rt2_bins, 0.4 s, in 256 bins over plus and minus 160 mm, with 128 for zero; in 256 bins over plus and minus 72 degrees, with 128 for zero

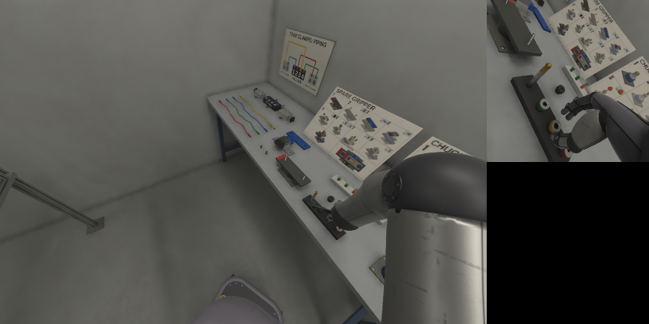R 509 -110 57, 0 0 -100, 97 -24 0, 31, tips 13 17 104, 20 61 105, 5 61 105, -8 34 56. Base. Camera 117 41 656, 56 35 -75, 53 -85 0

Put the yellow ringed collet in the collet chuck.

0 128 128 119 128 128 128 157 128 128 128 128 128 128 128 128 128 128 128 128 128 128 128
